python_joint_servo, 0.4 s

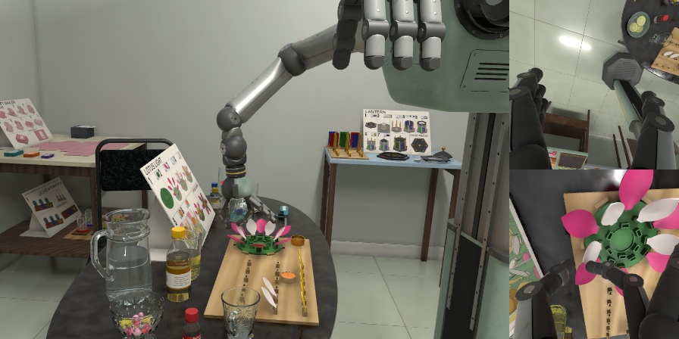R joints 64 62 -104 89 -57 -8 -54, 401 -419 81, -10 2 -99, -98 18 11, 14, tips 0 -36 145, 23 101 130, 0 -4 138, -23 103 129. L joints 4 134 5 124 -69 40 -138, 376 413 550, 0 0 -100, 0 -100 0, 126, tips 0 76 145, 23 -74 147, 0 -74 147, -23 -74 147. Torso joints 881. Base. Camera 537 823 530, -14 -97 -22, -99 13 3
right.servo_j([1.114, 1.085, -1.823, 1.553, -0.991, -0.135, -0.950])
right.gripper.move(0.014)
right.move_thumb(0.000, -0.036, 0.145)
right.move_index(0.023, 0.101, 0.130)
right.move_middle(0.000, -0.004, 0.138)
right.move_ring(-0.023, 0.103, 0.129)
left.servo_j([0.067, 2.331, 0.090, 2.157, -1.207, 0.702, -2.411])
left.gripper.move(0.126)
left.move_thumb(0.000, 0.076, 0.145)
left.move_index(0.023, -0.074, 0.147)
left.move_middle(0.000, -0.074, 0.147)
left.move_ring(-0.023, -0.074, 0.147)
torso.move(0.881)
base.move(0.000, 0.000, 0.000)

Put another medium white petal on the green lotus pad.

right.servo_j([1.149, 0.980, -1.831, 1.689, -1.058, -0.207, -0.711])
right.move_thumb(0.000, -0.037, 0.145)
right.move_index(0.023, 0.103, 0.129)
right.move_middle(0.000, -0.004, 0.137)
right.move_ring(-0.023, 0.102, 0.129)
left.servo_j([0.066, 2.330, 0.090, 2.157, -1.207, 0.702, -2.412])
